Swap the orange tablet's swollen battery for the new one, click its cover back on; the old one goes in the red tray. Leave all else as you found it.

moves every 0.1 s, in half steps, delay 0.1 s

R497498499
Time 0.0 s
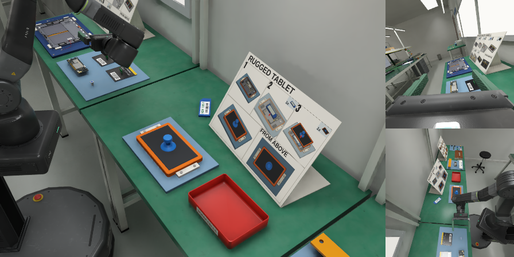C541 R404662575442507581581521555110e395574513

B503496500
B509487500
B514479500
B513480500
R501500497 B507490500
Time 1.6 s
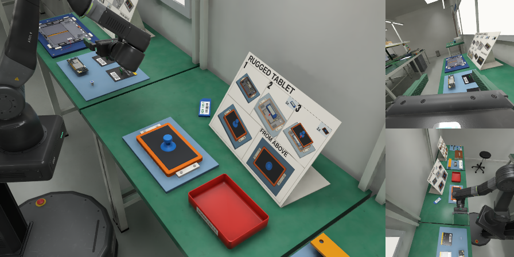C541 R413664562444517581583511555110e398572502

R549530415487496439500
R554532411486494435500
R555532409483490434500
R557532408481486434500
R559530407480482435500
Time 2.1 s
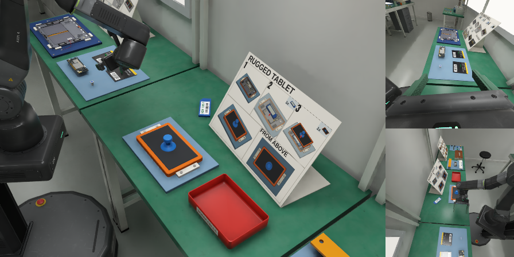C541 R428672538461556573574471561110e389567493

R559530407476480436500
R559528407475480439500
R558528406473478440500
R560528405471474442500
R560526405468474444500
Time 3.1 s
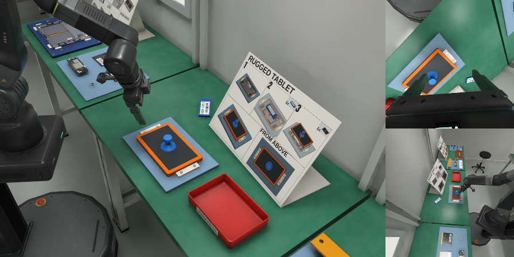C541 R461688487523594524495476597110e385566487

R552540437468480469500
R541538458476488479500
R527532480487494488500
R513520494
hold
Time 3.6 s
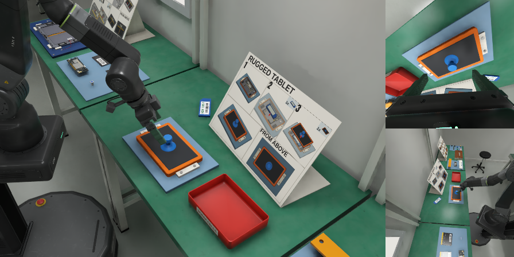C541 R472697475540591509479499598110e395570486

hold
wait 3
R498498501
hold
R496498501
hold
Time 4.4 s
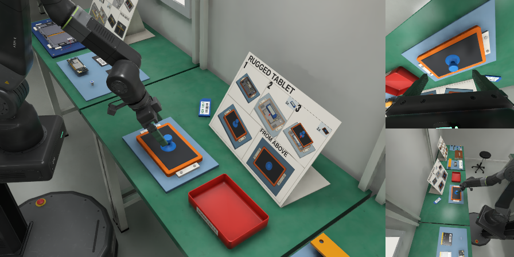C541 R472698475540591509479499598110e395569486

hold
hold
R505516509497500499460
R512536517497500499460
R517548517500500500460
R517550513
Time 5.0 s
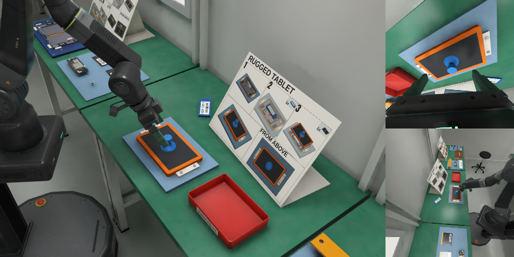C541 R474703478540591508479501598102e402573488

R516542509500500500460
R510528505500500500480
R505514502
hold
hold
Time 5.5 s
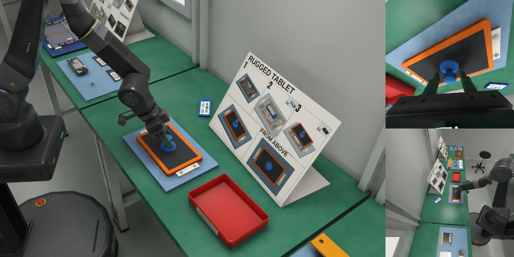C541 R477712479540591508479500598050e409577488

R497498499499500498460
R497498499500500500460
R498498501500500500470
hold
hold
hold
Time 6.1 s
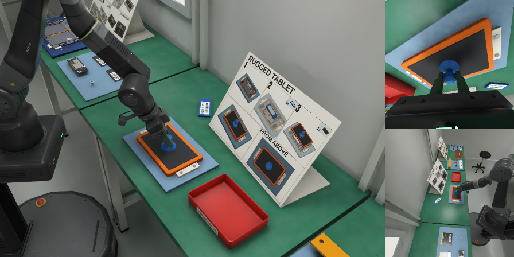C541 R477712479540591508479501598029e409577488

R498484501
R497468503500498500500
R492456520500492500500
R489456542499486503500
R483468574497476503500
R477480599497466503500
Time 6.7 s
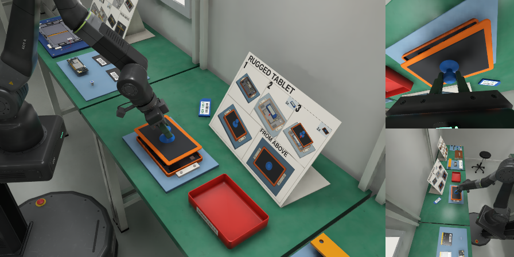C541 R476703486539592510471501596030e400572492

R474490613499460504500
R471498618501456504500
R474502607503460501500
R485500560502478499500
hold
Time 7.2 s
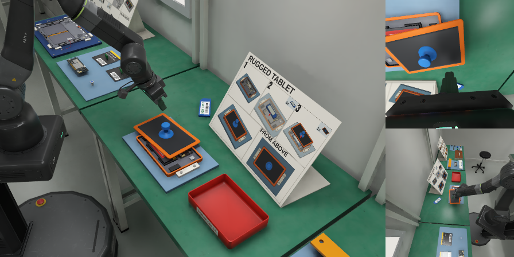C541 R469701515531593522440501580000e397571501

hold
R499494484500506500540
R496488465500512500540
R497478442502520499540
R497474425503526497540
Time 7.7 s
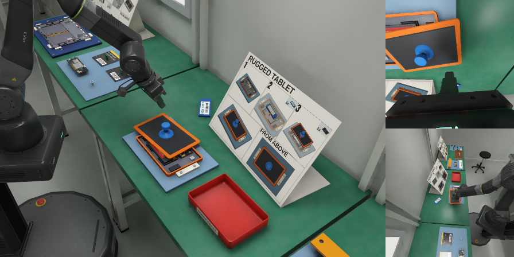C541 R469699510532592520444501583001e394570498

R496478421503526497540
R497484429501524497526
R497498450502516499500
R498510471500510500500
R500510487
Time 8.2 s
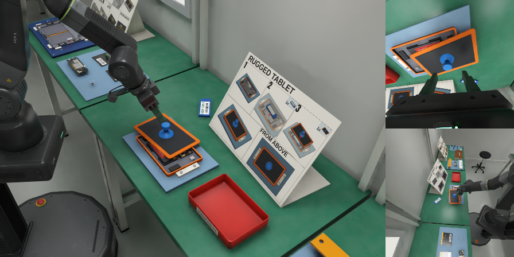C541 R469696493538591516462499593060e392568492

hold
hold
R506518504498500501489
R514536510496500501500
R519548512494500502500
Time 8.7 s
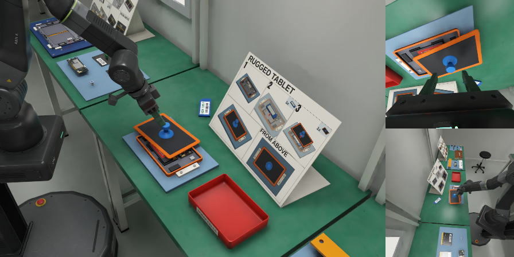C541 R470700492537592514464501593060e397571493

R518550511
R513542508
R510528503
R504514501
hold
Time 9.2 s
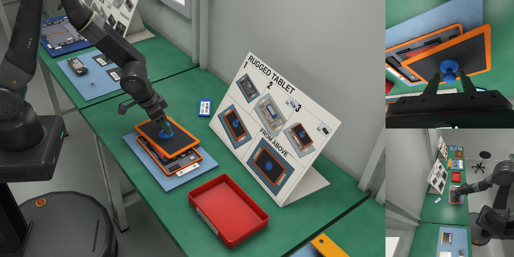C541 R474711494536592512464502593049e407576496

hold
R498498501498500501460
R498498501498500501460
R498498501499500498460
R497498499
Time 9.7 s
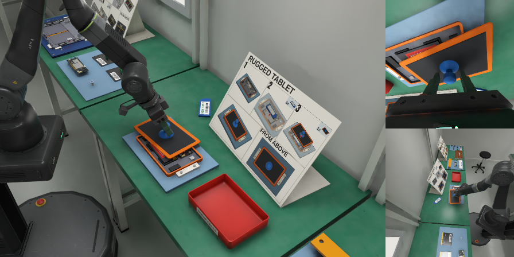C541 R474711495536592511464503593043e407576496

R497498499500500500468
hold
hold
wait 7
R497484499
R497470503500498500500
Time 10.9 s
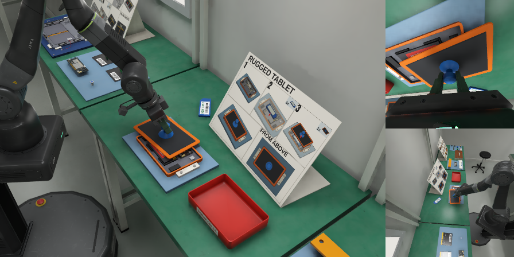C541 R474711494537592511464503593029e406576496

R494460519500492500500
R489458542501484502500
R483468572501472504500
R474482596501460504500
R471492612501454502500
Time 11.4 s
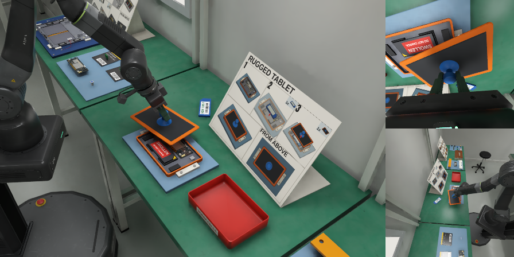C541 R471702506533593517449502586029e397572499

R471500618503452501500
R471506618504452501500
R472510614506454500500
R474520602506458498500
R477532586506464498500
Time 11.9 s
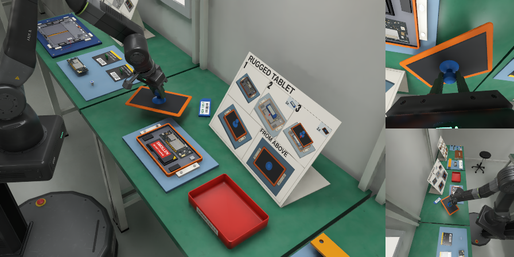C541 R464703538522592531417501556029e398574510

R484546558506476498500
R490556533504486499500
R496550512
R498536501500500500520
R497518497
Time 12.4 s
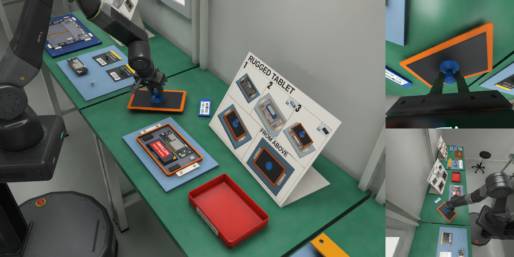C541 R462716550517591537409500541029e407581518

hold
hold
hold
hold
hold
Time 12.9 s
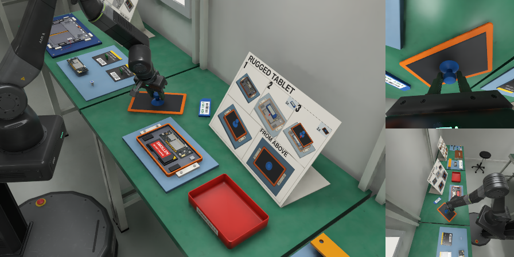C541 R461717550517591537409500542049e407582518

hold
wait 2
R499476498
R501454496500498500500
R500446477497490497500
R504452452490482497500
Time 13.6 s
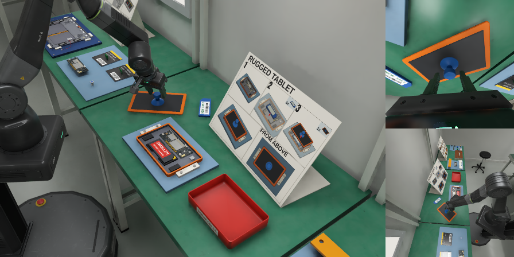C541 R462711549517592537408501540049e402577515

R508464421483472495500
R511476397479462495500
R514486381477456495500
R515494374475452496500
R514500370475450496500
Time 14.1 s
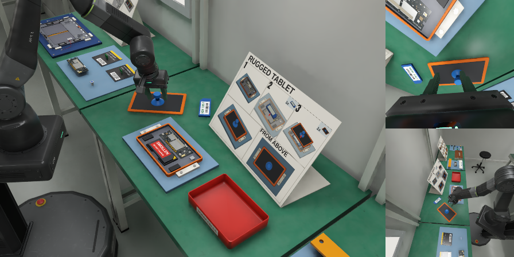C541 R465704523511596525401509507049e401574503

R514502370476450498500
R513502373477450500500
R512504377477452502500
R512512388480456505500
R511520403483460506500
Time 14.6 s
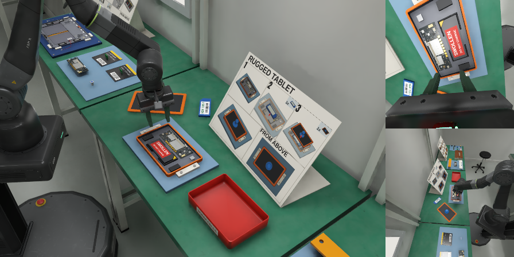C541 R468705488503600508409506459049e408576492

R508526432488472502500
R503526461492484501500
R499516484
hold
hold
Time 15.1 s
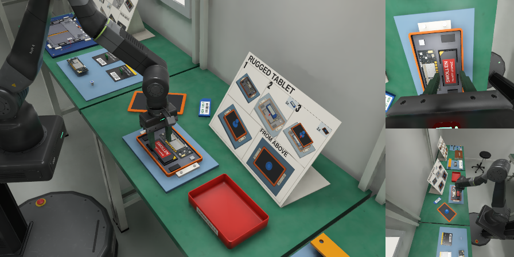C541 R470710475500600500418500443049e413580489

R500500500
R500504500
R500520500
R501538502
R501540502
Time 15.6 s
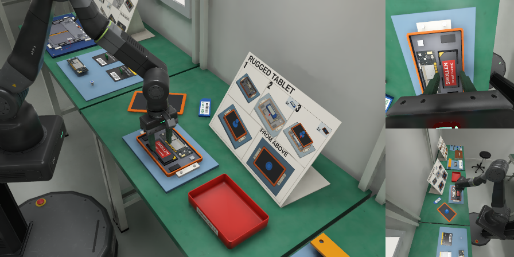C541 R470715475500600500418500443049e417582489

R498530501
R497514499
hold
hold
R498500501500498500460
R498500501500498500460
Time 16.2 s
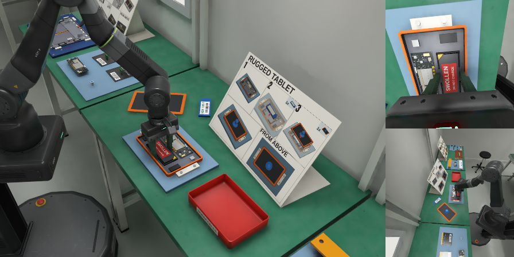C541 R470719475500600500418500443049e419584489

R498500501500500500460
hold
R498500501500500500460
R498498501500500500490
R498498501500500500490
R498500501500500500490
hold
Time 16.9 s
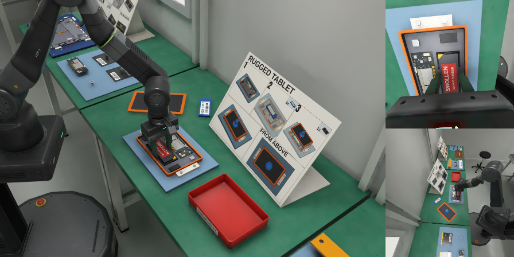C541 R470719475500600500418500443043e419584489

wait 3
R498484501
R501466497
R514452485501502497500
R527448467501504496500
R545454448500506489500
R561462432500506481500
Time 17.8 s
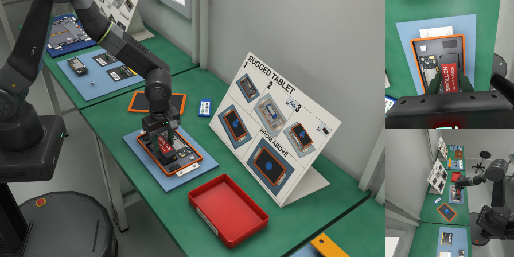C541 R475709470503600500417502444043e414581485

R572468422496508472500
R577474416493510467500
R578480414489510470500
R577486412489510481500
R573498413496510499500
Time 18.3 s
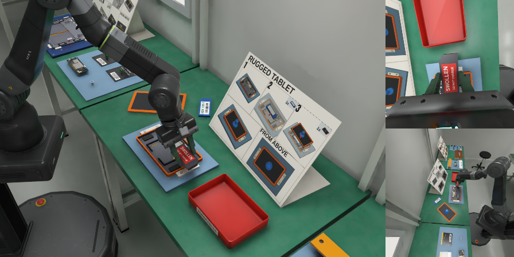C541 R496702447526596494415520451043e418584475

R570510414503510516500
R565516418507510527500
R560516422511508530500
R555516428509508526500
R550516436507506519500
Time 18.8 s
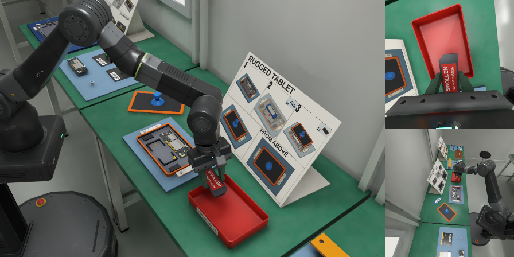C541 R514705424506600498409505459043e438609461

R537516455503504509500
R522514473501504502500
R509506488
hold
hold
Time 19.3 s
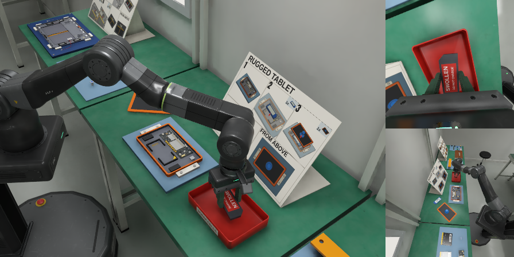C541 R522709415499600500407500462043e444622456

hold
hold
hold
R499496504
hold
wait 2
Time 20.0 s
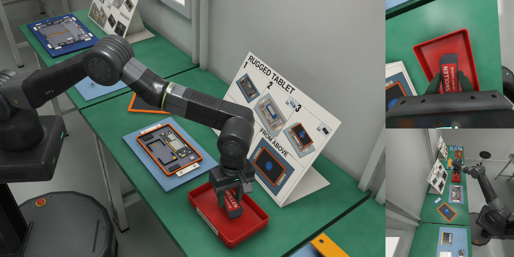C541 R522709415500600500407500462043e444621457

R498516501
R498536501
R496546501
R499544503
R499534503
R499524503500500500520
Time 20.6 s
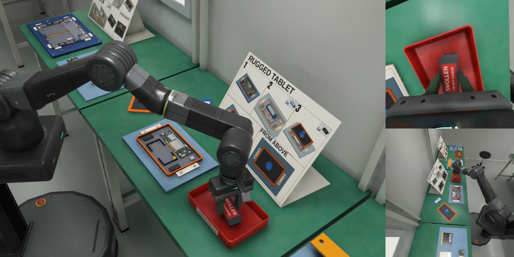C541 R522720415499600500407500462043e446627456

R496508501
hold
hold
R498500501
hold
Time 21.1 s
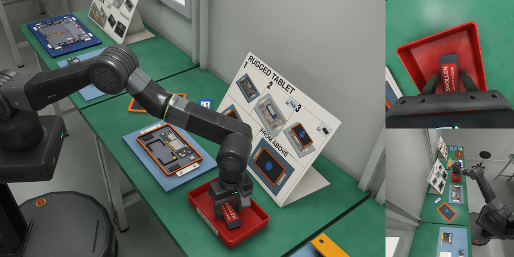C541 R522722415499600500407500462063e447628456

hold
hold
R499478503
R497456503
R493440511499500498500
R484436522499502496500
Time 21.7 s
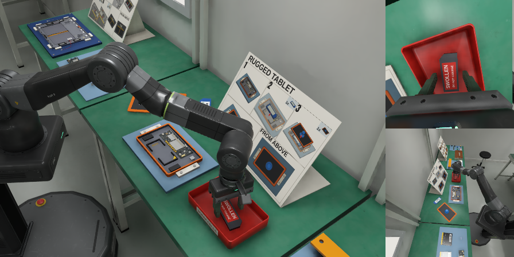C541 R522716415500600500407500462063e445623457

R472444546497506492500
R458458568495508485500
R451470583491508475500
R446476589491510467500
R444484594493510462500
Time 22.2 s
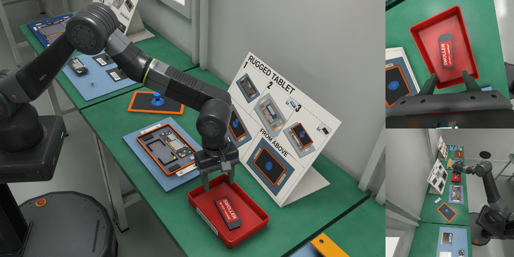C541 R512705432515599495406513468063e429595470

R443488598497510461500
R443492603501510468500
R443494605509508478500
R446498608515506488500
R447500610518506498500
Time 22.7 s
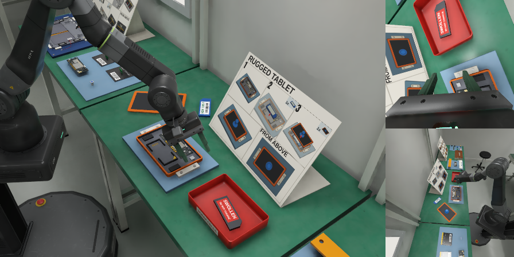C541 R497702460542590494411540478063e413579484

R453502614520508502500
R460502618520508502500
R472502620520508504500
R485502620517508507500
R501504618512508515500
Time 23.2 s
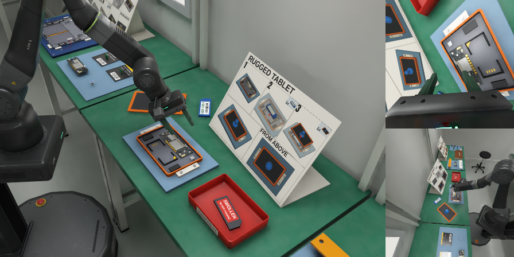C541 R487703492541591506410542492063e407576497

R515508616506508523500
R534512609500508532500
R548512600495508535500
R552514590492508537500
R550516584492508532500
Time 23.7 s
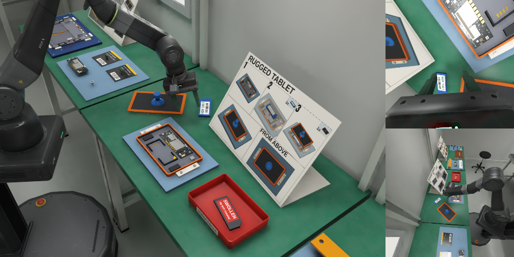C541 R495706522517599504401517500063e419588512

R547520575495508523500
R541526564496506514500
R528530543498504507500
R514528523
R505514507
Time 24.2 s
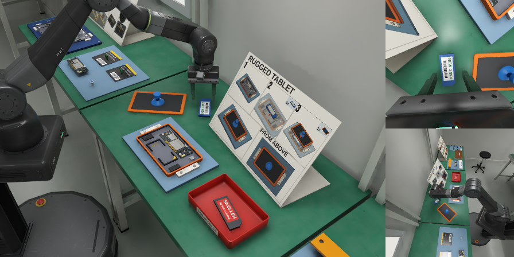C541 R506713539500600499400500506063e430604523

hold
R499498498
hold
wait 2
R499498496
R498498494
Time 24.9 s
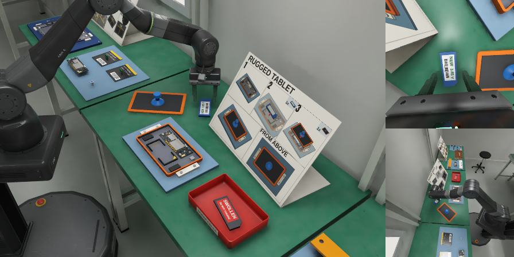C541 R507714539500600499400500506063e431605523

hold
hold
hold
R501520502501500502493
R501540504
R501542504
